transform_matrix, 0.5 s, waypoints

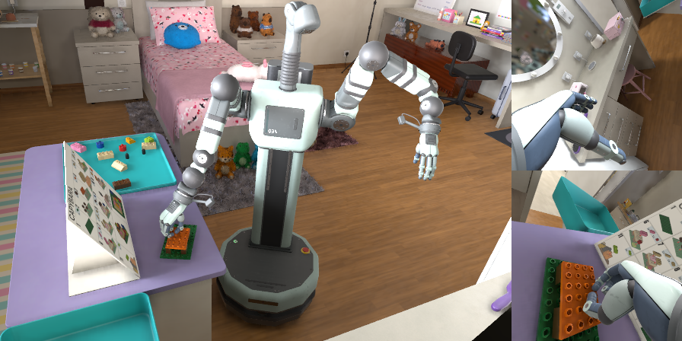R 549 -307 819, 1 0 -100, 80 -60 1, 0, tips 14 28 91, 16 45 92, 6 37 62, -8 34 55. L 324 460 1041, 0 0 -100, -100 0 0, 81, tips 13 10 103, 18 -89 104, 3 -90 105, -11 -90 102. Base. Camera 1481 18 1688, -84 -7 -53, -12 99 6
right matrix: 0.602 0.799 0.008 0.549 0.799 -0.602 -0.003 -0.307 0.002 0.008 -1.000 0.819; gripper: 0.000; thumb: 0.014 0.028 0.091; index: 0.016 0.045 0.092; middle: 0.006 0.037 0.062; ring: -0.008 0.034 0.055
left matrix: 0.000 -1.000 -0.002 0.324 -1.000 0.000 -0.002 0.460 0.002 0.002 -1.000 1.041; gripper: 0.081; thumb: 0.013 0.010 0.103; index: 0.018 -0.089 0.104; middle: 0.003 -0.090 0.105; ring: -0.011 -0.090 0.102
base: 0.000 0.000 0.000

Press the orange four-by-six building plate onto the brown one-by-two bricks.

right matrix: 0.602 0.799 0.007 0.549 0.799 -0.602 -0.003 -0.307 0.002 0.008 -1.000 0.811; thumb: 0.014 0.035 0.090; index: 0.016 0.042 0.091
left matrix: 0.000 -1.000 -0.002 0.324 -1.000 0.000 -0.001 0.460 0.001 0.002 -1.000 1.041
